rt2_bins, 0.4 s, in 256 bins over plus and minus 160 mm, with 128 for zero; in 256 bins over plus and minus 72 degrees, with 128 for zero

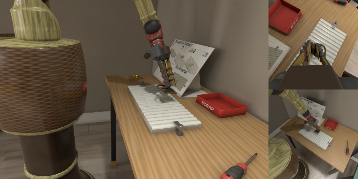R 576 67 95, 32 -42 -85, -64 -76 13, 18. Base. Camera 430 -694 358, -2 93 -37, 100 3 4

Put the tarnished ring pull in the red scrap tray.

0 171 129 135 147 144 155 238 128 128 128
